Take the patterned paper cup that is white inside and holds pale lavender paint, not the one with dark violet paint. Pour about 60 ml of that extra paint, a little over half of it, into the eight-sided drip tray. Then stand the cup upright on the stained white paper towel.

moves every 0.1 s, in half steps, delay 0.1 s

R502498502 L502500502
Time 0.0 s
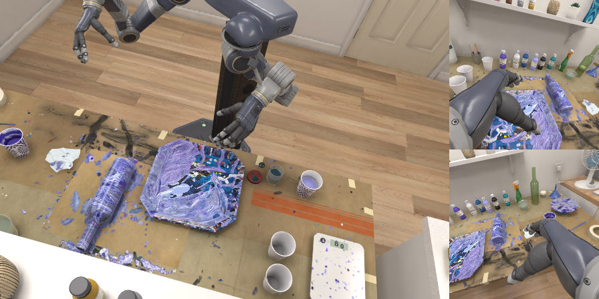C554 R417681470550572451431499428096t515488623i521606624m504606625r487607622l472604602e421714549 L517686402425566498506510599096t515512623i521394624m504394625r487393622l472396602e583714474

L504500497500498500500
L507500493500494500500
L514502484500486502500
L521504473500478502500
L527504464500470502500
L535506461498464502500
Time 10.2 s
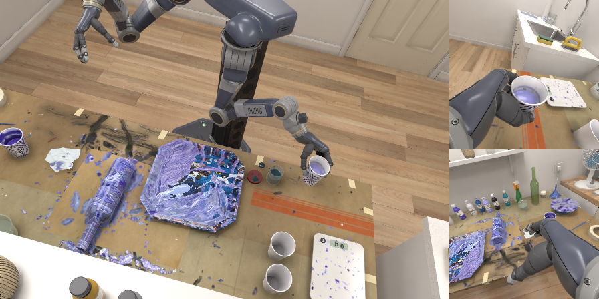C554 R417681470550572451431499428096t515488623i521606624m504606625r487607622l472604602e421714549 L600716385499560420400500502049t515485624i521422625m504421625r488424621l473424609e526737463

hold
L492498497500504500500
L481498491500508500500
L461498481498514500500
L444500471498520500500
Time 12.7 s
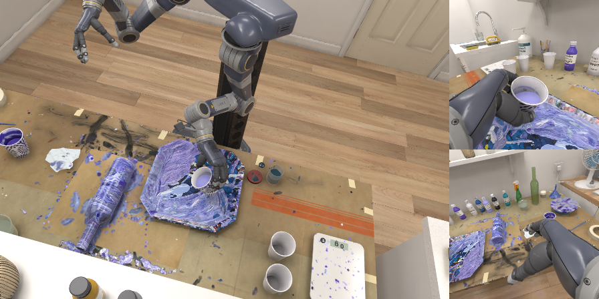C554 R417681470550572451431499428096t515488623i521606624m504606625r487607622l472604602e421714549 L511727376488577438428536559048t515485624i521422625m504421625r488424621l473425609e544735476

L504500501505502465500t500489499r500501500l500502500
L504500501503500465500t500490499
L500500500503500465500t500491499i500505499
L498502500503500465500
L498506502504500467500t500491499
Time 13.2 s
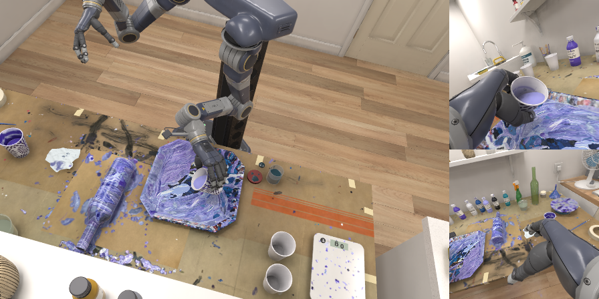C554 R417681470550572451431499428096t515488623i521606624m504606625r487607622l472604602e421714549 L512728376515579441444556561048t515485624i521423625m504422625r488424621l473426609e542736472

L498506502504500469500
L496506501504500471500i500504500
L496508501504500473500
L496506501503500477500
L496504501502500482500
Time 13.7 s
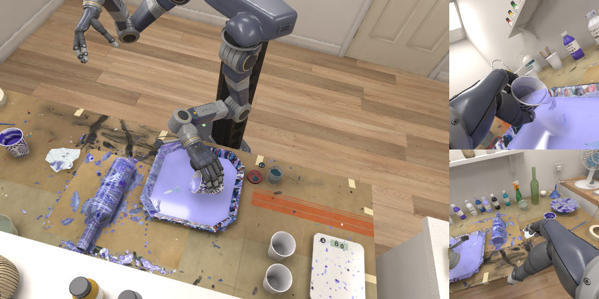C554 R417681470550572451431499428096t515488623i521606624m504606625r487607622l472604602e421714549 L512730376537574444461567563048t515485624i521423625m504422625r488424621l473427609e540736470

L498504500502500484500
L500504500502500488500
L500502500501500492500
hold
L500500502
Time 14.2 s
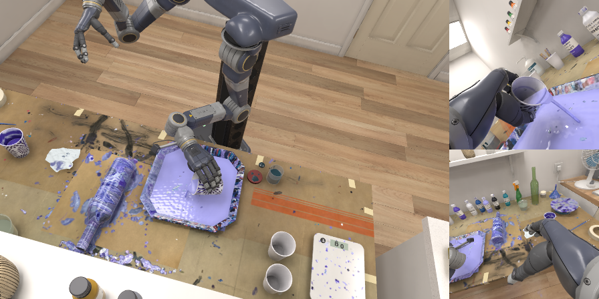C554 R417681470550572451431499428096t515488623i521606624m504606625r487607622l472604602e421714549 L511731375546570445470571564048t515486624i521422625m504422625r488424621l473427609e539737468

L500500502500500500500
hold
L502498502
hold
hold
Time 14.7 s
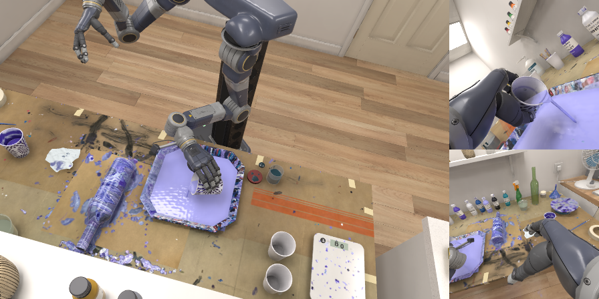C554 R417681470550572451431499428096t515488623i521606624m504606625r487607622l472604602e421714549 L511731376546569445470571564048t515485624i521422625m504422625r488424621l473427609e539737468

L502500500500500498500
L500500500499500496500
L500500500501500496500
L500500502
L502498502499500508500
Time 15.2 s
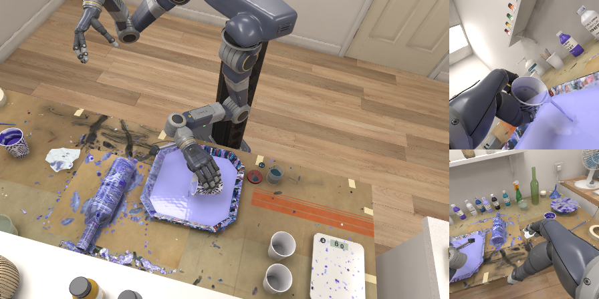C554 R417681470550572451431499428096t515488623i521606624m504606625r487607622l472604602e421714549 L511731375548569445472571564048t515485624i521422625m504422625r488424621l473427609e539737468

L504492501496500519500
L508488503496500529500
L510488503497500535500
L508488501495500537500
L506488501495500537500
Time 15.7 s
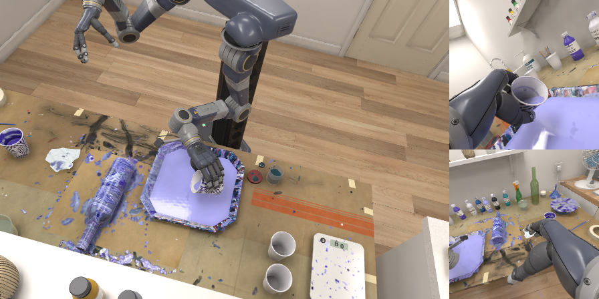C554 R417681470550572451431499428096t515488623i521606624m504606625r487607622l472604602e421714549 L512729376531576443456564563048t515485624i521422625m504422625r488424621l473427609e540736470

L506490503495500537500
L506492501495500537500
L504492501495500537500
L502492502497500537500
L498490502497500537500
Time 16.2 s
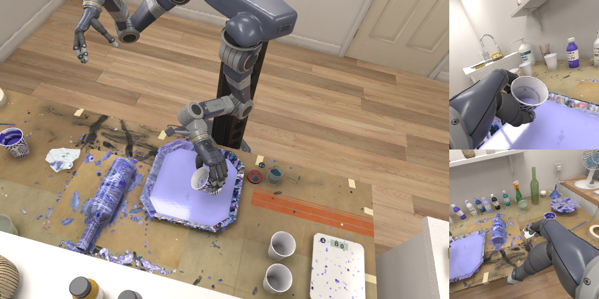C554 R417681470550572451431499428096t515488623i521606624m504606625r487607622l472604602e421714549 L511727376502580440436547560048t515485624i521422625m504422625r488424621l473427609e542735473

L494486503495500537500
L490482503495500535500
L486480504495500535500
L484478502495500537500
L484478502495500537500
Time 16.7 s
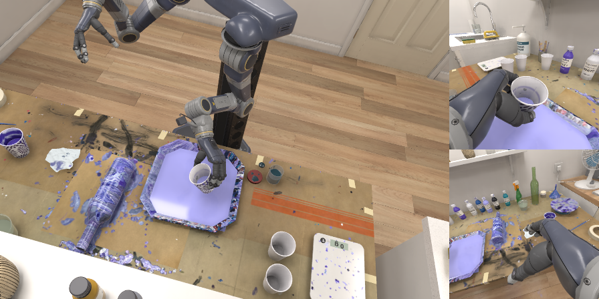C554 R417681470550572451431499428096t515488623i521606624m504606625r487607622l472604602e421714549 L507723376475573436423525559048t515485624i521422625m504422625r488424621l473427609e543735475

L486478504497500537500
L486482504496500533500
L490486501497500525500
L494490503498500516500
hold
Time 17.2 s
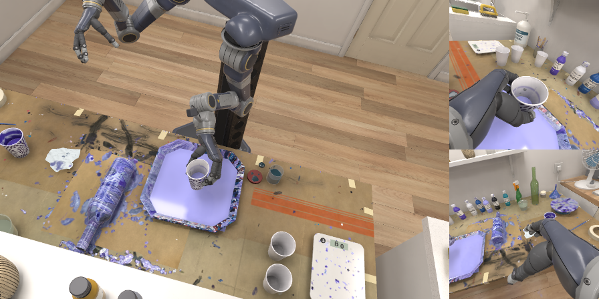C554 R417681470550572451431499428096t515488623i521606624m504606625r487607622l472604602e421714549 L503718376455561434419503558048t515485624i521422625m504422625r488424621l473427609e543735476

hold
hold
L492496503500502500500
L478490505500504500500
L459480510500508500500
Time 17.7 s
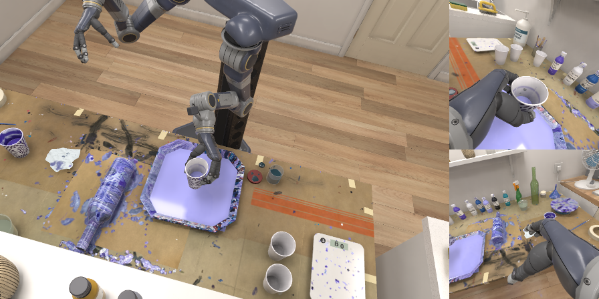C554 R417681470550572451431499428096t515488623i521606624m504606625r487607622l472604602e421714549 L501717377454560435419502559048t515485624i521422625m504422625r488424621l473427609e542735475

L440472516500514500500
L422470521500518500500
L410472522500520500500
L404478523500520500500
L402488523500520500500
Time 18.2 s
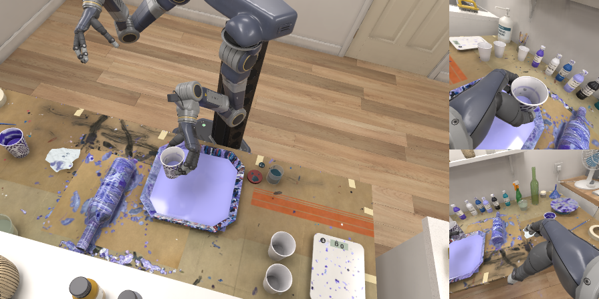C554 R417681470550572451431499428096t515488623i521606624m504606625r487607622l472604602e421714549 L481710382445560442429502570048t515485624i521422625m504422625r488424621l473427609e534737464

L400494523500522500500
L401496525500522502500
L402498525500522502500
L402500523500524500500
L400498523500522500500
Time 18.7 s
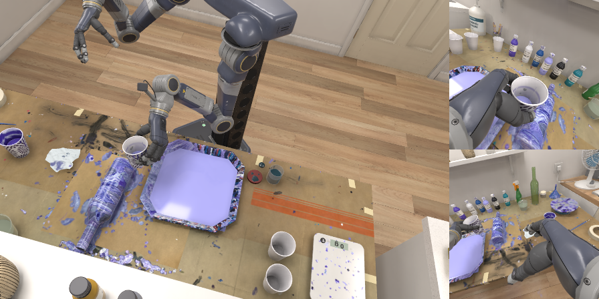C554 R417681470550572451431499428096t515488623i521606624m504606625r487607622l472604602e421714549 L452709389434560454444502583048t515485624i521422625m504422625r488424621l473427609e523737454

L400498523500522500500
L401498525500522500500
L402498525500522502500
L402498523500522502500
L400498523500522500500
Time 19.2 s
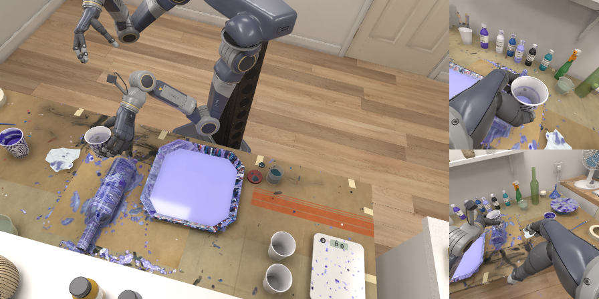C554 R417681470550572451431499428096t515488623i521606624m504606625r487607622l472604602e421714549 L424709396426560469462502593048t515485624i521422625m504422625r488424621l473427609e509733447

L400498523500522500500
L402500523500522502500
L404506523500522502500
L410514520500520500500
L423532516500516500500
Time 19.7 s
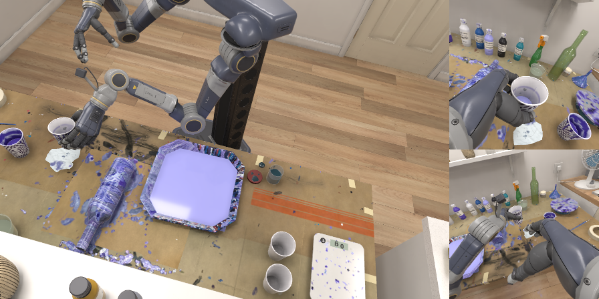C554 R417681470550572451431499428096t515488623i521606624m504606625r487607622l472604602e421714549 L395710403422560485482502598048t515485624i521422625m504422625r488424621l473427609e496727443

L439550514500514502500
L463564509500510502500
L486574504
L500578500
L502576500
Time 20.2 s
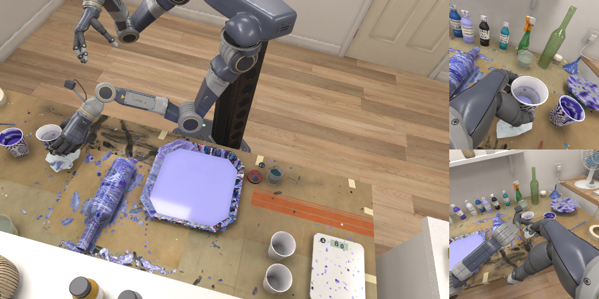C554 R417681470550572451431499428096t515488623i521606624m504606625r487607622l472604602e421714549 L383727406420560492491502600048t515485624i521422625m504422625r488424621l473427609e494726444

L502560500
L504544501
L504526501
L504512499
L502502500
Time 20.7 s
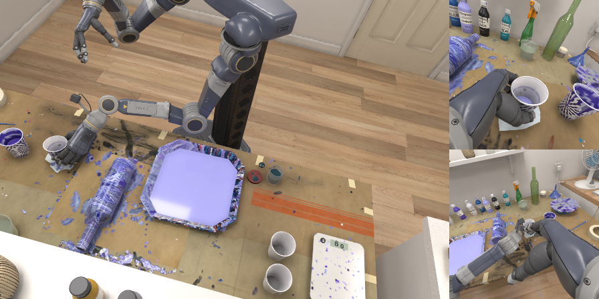C554 R417681470550572451431499428096t515488623i521606624m504606625r487607622l472604602e421714549 L383740406420560492491502600048t515485624i521422625m504422625r488424621l473427609e498728446

L502500500
hold
hold
Lt500493500i500503500m500502500r500499500l500498500
Lt500501500i500496500m500496500r500493501l500494501
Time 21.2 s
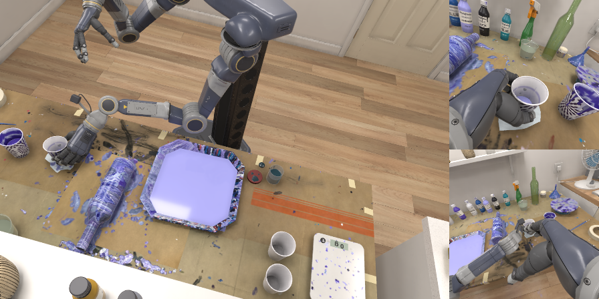C554 R417681470550572451431499428096t515488623i521606624m504606625r487607622l472604602e421714549 L383740406420560492491502600048t515485624i521422626m504422625r488424621l473426609e498728446

Lt500509500i500490500m500490500r500488500l500484500
Lt500511500i500488500m500490500r500487500l500484498
Lt500510500m500492500
Lt500505500
hold
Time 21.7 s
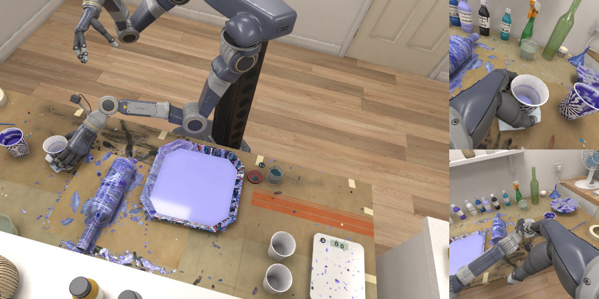C554 R417681470550572451431499428096t515488623i521606624m504606625r487607622l472604602e421714549 L383740406420560492491502600072t515497625i521410626m504410626r487409622l473411609e498728446

hold
L504496501i500499500m500499500r500499500l499495498
L510492501
L518486502t500503500i500497500m500497500r500497500l499494498
L529478502r500497500
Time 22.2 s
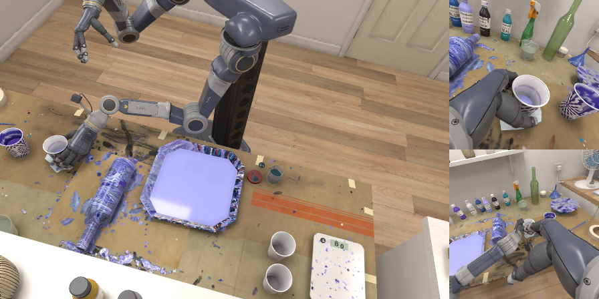C554 R417681470550572451431499428096t515488623i521606624m504606625r487607622l472604602e421714549 L385739406420560492491502600074t515498625i521408626m504408626r487408622l473410609e499729446

L537472505t500504500i500496500m500496500r500495500l499494497
L539464505t500503500
L541456505t500504500i500495500m500495500r500495500l500495498
L541446505t500503500
L543434504t500504500i500496500m500495500r500496500l499494497
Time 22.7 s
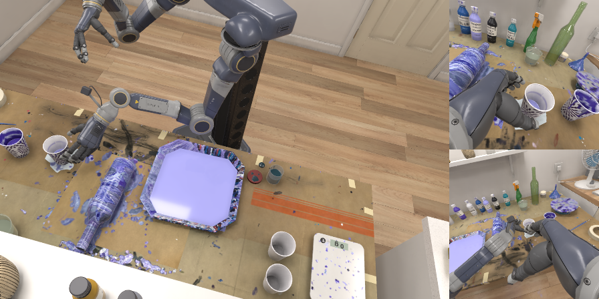C554 R417681470550572451431499428096t515488623i521606624m504606625r487607622l472604602e421714549 L395729408420560492491502600087t515504625i521401626m504402626r487401622l473404606e504731447

L545424504t500503500
L543426504t500504499i500497499m500496499r500496500l500496498
L537432505e492494487
L529446504m500498500l500496498
L520464501i500496499
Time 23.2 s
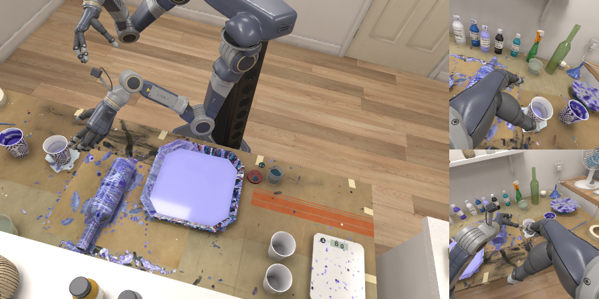C554 R417681470550572451431499428096t515488623i521606624m504606625r487607622l472604602e421714549 L405711409420560491491502600096t515510624i521400626m504397625r487396622l472398604e505731446

L512480500
hold
hold
hold
hold
